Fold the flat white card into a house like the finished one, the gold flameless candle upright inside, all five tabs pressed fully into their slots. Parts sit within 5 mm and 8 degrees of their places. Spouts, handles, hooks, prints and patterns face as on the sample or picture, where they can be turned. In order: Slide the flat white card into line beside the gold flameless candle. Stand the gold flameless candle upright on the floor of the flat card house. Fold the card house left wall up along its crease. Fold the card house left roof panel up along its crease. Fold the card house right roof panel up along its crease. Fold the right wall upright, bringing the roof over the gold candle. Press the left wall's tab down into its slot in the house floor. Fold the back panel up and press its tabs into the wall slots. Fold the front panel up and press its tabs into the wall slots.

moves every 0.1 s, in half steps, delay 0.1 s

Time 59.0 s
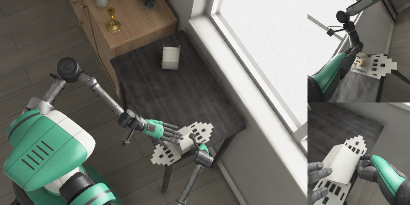C564 R550901380447584511574540554000t533578594i529612621m505540564r490538559l478537555e515878292 L515885393528596509407524528029t555396574i527357597m501348603r487354595l461380588e415835451

L499492493467492511500m503499499r496502503
L499492493465492512500e490508506
L498492491467492511500r498501501
L496492490467492511500
L495496491468494512500
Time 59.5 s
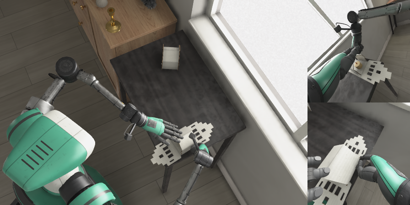C564 R550901380447584511574540554000t533578594i529611621m505540564r490538559l478537555e514878292 L514882389519597482403521515030t555396574i527357597m505347602r482355597l461380588e413838453

Ri496501499 L498492491468494512500
L498494491468492512500
Ri496500499 L499496496475494508500
Ri496499500 L500500497
Ri496498500
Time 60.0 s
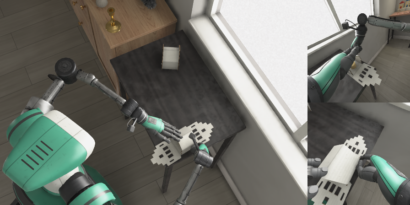C564 R550901380447584511574540554000t533578594i529612620m505540564r490538559l478537555e514878292 L512880386512590458401515505030t555396574i527357597m505347602r482355597l461379588e411843454

Rt500500501 L502500499500500500500
Ri496498501
Ri496495502
hold
Ri496497501 L500502500
hold
Ri496497502
hold
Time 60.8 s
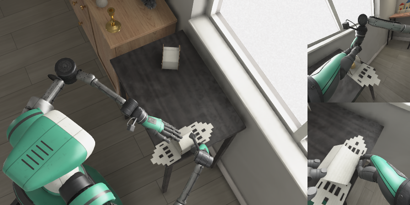C564 R550901380447584511574540554000t533578594i529611620m505540564r490538559l478537555e514878292 L512880386512590458401515505030t555396574i527357597m505347602r482355597l460379588e411843454

hold
R499516496502500509500 Ll500501501
R499518493509500513500i495497502 Ll500498497
R502518490515500517500
R502518490516500518500
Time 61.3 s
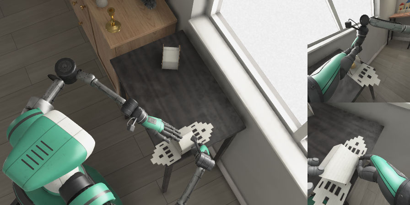C564 R550901379443580518572539557000t533578595i529611621m505540564r490538559l478537555e513879290 L512880386512590458401515505030t555396574i527357597m505347602r482355597l461380589e411843454

R502512493513500515500
R500506494506500510500
R499498496502500509500
R497492497501500507500i497497501
R500484497504500507500i499497501
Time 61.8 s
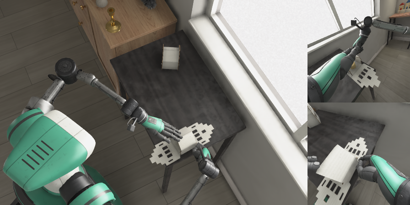C564 R550901378437574524569539561000t533578595i525608623m505540564r490538559l478537555e512881288 L512880386512590458401515505030t555396574i527357597m505347602r482355597l461379588e411843454

R506478500507500508500i503501499
R522482513506508513500i504502499
R540488524504518520500
R548490533503522524500 L502502496500498500500
R548490533503520524500 L502502493500496500500
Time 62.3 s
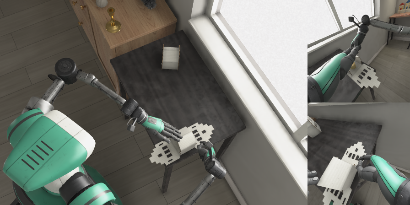C564 R557896383430562534569547555000t533578595i529609622m505540564r490538559l478537555e515879297 L512880386512590458401515504030t555396574i527357597m505347602r482355597l461379588e411842454

R549490531503520524500 L502500490500494500500
R549490531504522523500 L502500490500494500500
R546496534504522523500 L502502490500494500500e507490496
R543504534501522523500 L502502490500494500500
R538510534503520521500 L502502490500494500500
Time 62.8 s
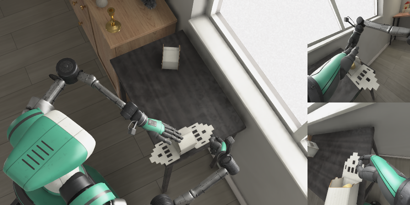C564 R570894393425544549565562544000t533578595i529609622m505540564r490538559l478537555e518871313 L513881383514590459401515498030t555396574i527357597m505347602r482355597l461379588e413841453

R531510532503518519500 L502500490500494500500
R517508520501512510500
Ll500501501
Ll499498497
R500500497500500500500
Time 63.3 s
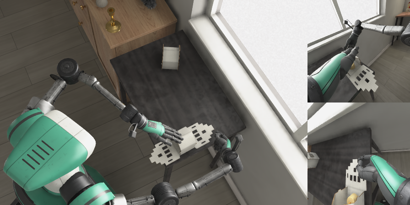C564 R574895398426537556563567539000t533578595i529609622m505540564r490538559l478537555e519865321 L514881382515590459401515496030t555396574i527357597m505347602r482355597l461380589e414841452

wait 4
R500500500 L499498498
hold
L497498500
hold
hold
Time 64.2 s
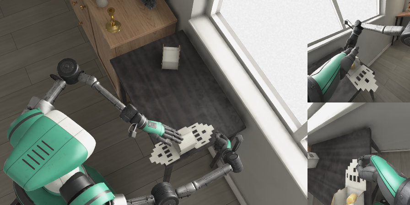C564 R574895398426537556563567539000t533578595i529609622m505540564r490538559l478537555e519865321 L513881382515590459401515496030t555396574i527357597m505347602r482355597l460379588e414841452

hold
R497500500 L495516504500504500500
R494502500500502500500 L494530508500508500500
R494504500500504500500 L494530505500508500500
R497502500 L492522499l500501501
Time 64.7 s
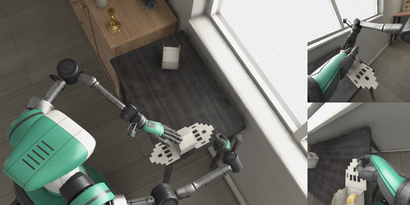C564 R573896398427537557564567538000t533578595i529609622m505540564r490538559l478537555e518868319 L512885383514590458401515500030t555396574i527357597m505346601r482354596l460379588e413843453

R496502498500502500500 L489514494l500498497
R496502498500504500500 L488508492m499502502r500503503
R497504500 L488506492
R497504500500502500500 L488506492m498503504
R496504501500502500500 L486504493r499503504
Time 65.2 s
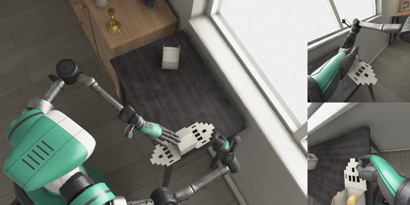C564 R572897398428537559565567537000t533578595i529609622m505540564r490538559l478537555e518871316 L510886382515590459401517500030t555396574i527357597m506345600r483352593l461379588e411844454

R497502500 L486504493m497503504
R499500498 L492504494498500504500r499503505
Lr500505506
L497504497r501505506
Lr501504505
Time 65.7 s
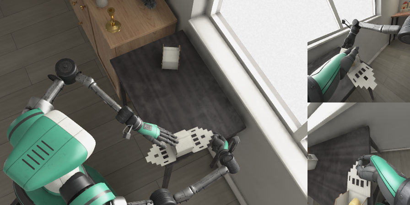C564 R572897398428537559565567536000t533578595i529609622m505540564r490538559l478537555e517872316 L508886381515590459401517500030t555396574i527357597m505346602r481354596l461379588e410844454

L499506498501500504500r501505505
L498510501513504499500m497502502r501506506e507488496
L500514506526506493500e509482495
L502516506532508491500r502505506
L502514506533508489500
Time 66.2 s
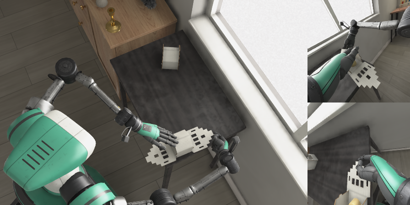C564 R572897398428537559565567536000t533578595i529609622m505540564r490538559l478537555e517872316 L509888383519594473403522507029t555396574i527357597m505347602r481356598l461379588e412842454

L504512507533508489500
L505508509533508489500
L508502509535508488500r503502502
L509496511533506487500r503502502
L508488512529506488500m499500500r502499498e508478493
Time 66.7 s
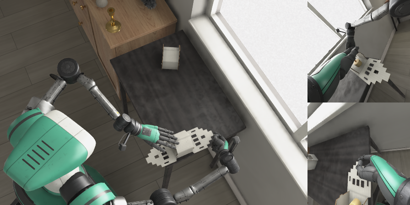C564 R572897398428537559565567536000t533578595i529609622m505540564r490538559l478537555e517872316 L511889387530595502407529522029t555396574i527357597m502348604r484360603l461379588e415839452

R499498498500502500500 L504482510522506491500m501499499r499496496l500501501e503474495
R498496494 L500482503503502500500m502499498r498495495l499498497
R497496487500504500500 L496484495482500510500
R495496483500506500500 L493486492471498515500m501499499
R495496483500506500500e498512467 L493486492468498515500
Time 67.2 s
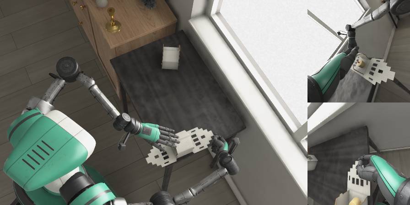C564 R571897395430537561566567534000t533578595i529609622m505540564r490538559l478537555e517875312 L511885387527596498406527523029t555396574i527357597m504347602r482355598l460380588e414836452

R495494483500506500500e496508469 L492488494468498515500
R493494483500506500500 L492488494468498515500
R494494484500506500500 L493490492469498514500
R495496486500504500500 L493490492469498514500
R497496487500504500500 L493488492468498515500
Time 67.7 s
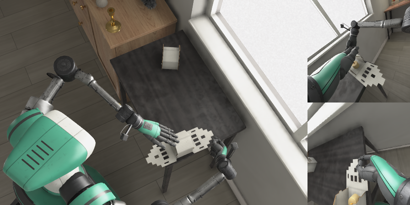C564 R570895391434538565568567530000t533578595i529609622m505540564r490538559l478537555e516877304 L508882384515594470403520514030t555396574i527357597m504346602r482355598l460379588e410838454

R497496487 L493490492469498514500l500498497e490510506
R498496491500502500500 L495492494483498507500e497506503
L499498498494500502500e498502501
L500500500
hold
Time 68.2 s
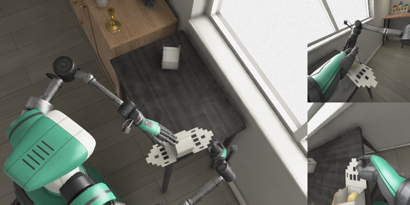C564 R570895389435538566569567529000t533578595i529609622m505540564r490538559l478537555e515878301 L507880382509590457402515511030t555396574i527357597m504346602r482355598l461379588e409839454

L497502500
R498502501 L499512498500498500500
L500524497
R500504503 L496526495
R500504503 L495524497
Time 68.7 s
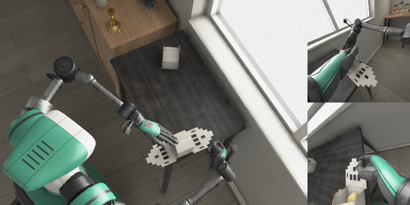C564 R570895390435538566569567529000t533578595i529609622m505540564r490538559l478537555e515879302 L507884382510590457402515510030t555396574i527357597m504346602r482354597l461379588e410841455

R498502501500498500500 L495520497501498502500r500501501
R498502501 L493518495
R500504503 L492514494500500503500
L489512494m499503503r499505505
R501502502 L486508493m499504504r499506507
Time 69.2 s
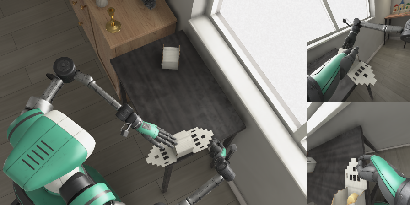C564 R570896390435538566568567530000t533578595i529609622m505540564r490538559l478537555e515879303 L506887381512590457402518509031t555396574i527357597m505344599r483351592l461379588e408842455

R501502502 L486506493m498504505r498506507
R501502502 L486506493m498503504r498505506
R501502502 L488506495m497503504r498506507
L492506497m497504504
Lm497504504r498506507
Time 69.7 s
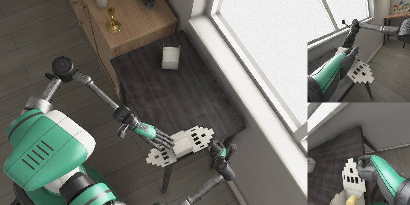C564 R570897391435538566568567530000t533578595i529609622m505540564r490538559l478537555e515879303 L503886380512590457402518509030t555396574i527357597m505346601r482352593l461379588e407842456

R500500500 Lm497504504r498506507
L499508498r499507508
R498500501 Lm497504504r499507508
R495500512 Lr499507508
R490498522 Lm497504505r499508509
R487496528 Lm496503504
R487492528 Lr499508509
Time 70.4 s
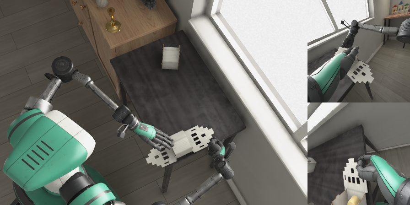C564 R568897394435538566568567530000t533578595i529609622m505540564r490538559l478537555e515879305 L503886380512590457402518509029t555396574i527357597m505347603r482353595l461379588e407842456

R487484522 Lm496502503r499509510l500501501
R488474513 Ll499498497
R484464503503498495500 L504508502m496502502r500510510
R478456496506498489500i500501499 L511508504m496506506r500510510
R469450490505500488500 L515508502m496506506
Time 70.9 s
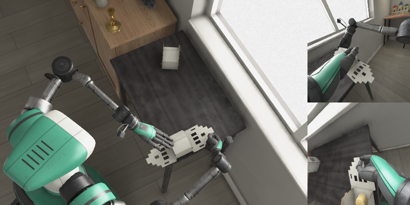C564 R564890397436539566570564531000t533578595i529610621m505540564r490538559l478537555e515880303 L504886380513590457402519510029t555396574i527357597m505348604r482355598l460380588e407842456

R463448485505500488500i500499500 L515510502m496500499r500508508
R457452482505498488500 L514512504m495498496l500498497
R453458480506498489500i501498501 L511512504m495497495
R447464480505498490500i501498501 L507512502m495498495r500505505
R443470478505498490500i501497501e485502447 Lm495498495r500504505
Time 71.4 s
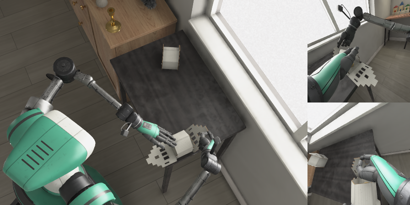C564 R553877393441542568577554534000t533578595i528611621m505540564r490538559l478537555e512882291 L508885382513590457402519509028t555396574i527357597m505350606r482358600l461380588e409843455

R442478477505498488500 Lr500504504
R441486475504498489500 Lm496499497r500504504
R447494480503498492500 Lm497499499r500506506
R461498486505498493500 Lm498496496r500505505
R472500490 Lr500505505
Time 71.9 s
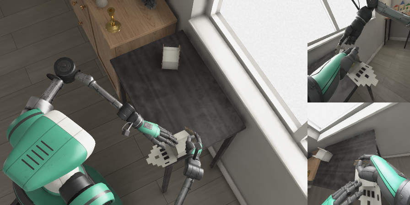C564 R539873386445545570582544536000t533578595i529610621m505540564r490538559l478537555e507883278 L508885382512590457402518509030t555396574i527357597m503347600r482356598l461380588e410842455

R481502493502498499500 Lm499498498
R488502495i499496502 Lr498504504
Lm501504505r497503503
R501504502 Lm502503505
R505504503i497493503 Lm502501501r496502502
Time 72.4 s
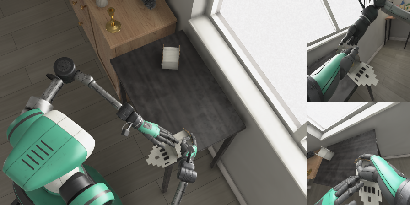C564 R535873385446545571583542536000t533578595i531615619m505540564r490538559l478537555e506883275 L508885382513590457402518509030t555396574i527357597m502345599r485357600l461380588e409842455

R510502505i497492504 L500508497m502502502
R514502507i497491504 L500506497m501502503r495502502
R516502510500500500500i497491503 L500504497m501501502
R518502508i498494502 L500502497m500501502r496502502
Ri499495501 L499502498
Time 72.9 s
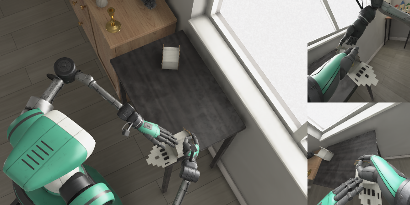C564 R539873386446545571583542537000t533578595i527607623m505540564r490538559l478537555e507883278 L508885382512590457402517509030t555396574i527357597m505346602r482356598l461379588e410842455

R504500502i501500500 Lm499500500
Ri501504499
Ri502505498
R505498496i501504498 L500504500503502503500r500502503
R516494475504498499500 L500506503514504498500e507484496
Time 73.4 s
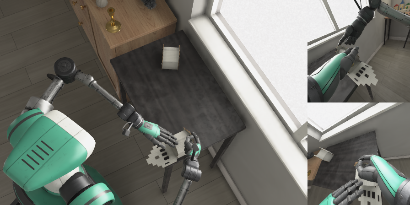C564 R540873387445545571583542537000t533578595i528608622m505540564r490538559l478537555e507883278 L508885382511590457402516509030t555396574i527357597m505346602r480356598l461379588e410842454

R529488451509496498500 L502508506526506493500
R526488424513494497500 L504508505532506491500r501501501
R510492406514494495500 L504506505535508491500m499501501r501501501
R476506409517494495500 L504504507536508490500
R444518424519492494500 L505500509535508488500r501501500
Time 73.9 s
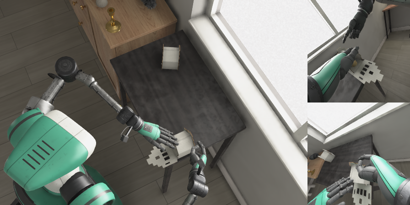C564 R544871368444539573583536544000t533578595i529610621m505540564r490538559l478537555e497886266 L509887384516597482404520520030t555396574i527357597m504346602r481357600l461379588e413837452

R422530441519494494500 L506496510533508489500r501499498e512476489
R408534453520496496500 L508492512533508489500r501498497l500501501e511470488
R404536457520496496500 L506482510530506489500
R403538460522494494500 L508478512526506490500l499498497
R407548464523494496500 L513484521514516495500l499496495
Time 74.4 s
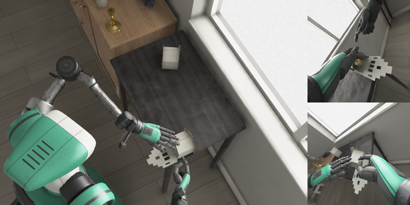C564 R522879353444529578583522551000t533578595i529610621m505540564r490538559l478537555e464904262 L511885388526596510408522533029t555396574i527357597m504347602r483356597l461381590e415830450

R413558470523494496500 L522490531504524502500
R423574480523494499500 L530492540497528505500
R436586487525492502500e393490512 L533490543497532505500
R448596495525492502500e429474486 L534488542498532504500
R457600503524494500500e462472475 L534488542498532504500
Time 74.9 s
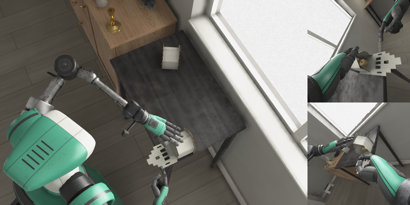C564 R501898347441512580581508558000t533578595i529610621m505540564r490538559l478537555e431904265 L518882398526596506418518555029t555396574i527357597m504347602r483355597l460379588e414831450

R460592522520496501500e485484483 L534490542498534504500l500501501
R462574544517496501500e502496496 L532494539497534503500l500498497
R471544558e514502498 L521508527497532503500
R482516558e514506504 L512518516498528504500
R489502536500500500500e507506505 L504516507500516503500
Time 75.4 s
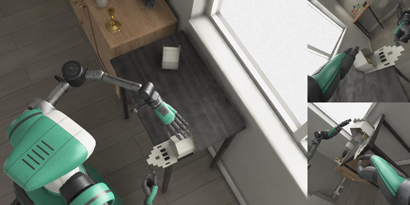C564 R492916357438500579579500562000t533578595i529610621m505540564r490538559l478537555e432903263 L525881407522597496438517576029t555396574i527357597m504347602r483355597l461380588e422843447

hold
hold
hold
L503512497
R500496500 L506526498500502500500
